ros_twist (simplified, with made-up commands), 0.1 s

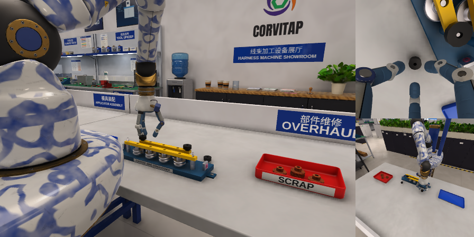R 511 136 874, 0 0 -100, -53 85 0, 36, tips 0 -26 146, 23 13 146, -23 13 147. Base. Camera -94 -361 1111, 84 50 -22, 52 -86 0

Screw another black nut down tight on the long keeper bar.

twist: {linear: {x: -0.003, y: 0.001, z: -0.013}, angular: {x: 0.00, y: 0.00, z: 0.00}}
gripper: {position: 0.036}
thumb: {thumb_x: 0.000, thumb_y: 0.000, thumb_z: 0.000}
index: {index_x: 0.000, index_y: 0.000, index_z: 0.000}
middle: {middle_x: 0.000, middle_y: 0.000, middle_z: 0.000}
cmd_vel: {linear: {x: 0.000, y: 0.000}, angular: {z: 0.00}}
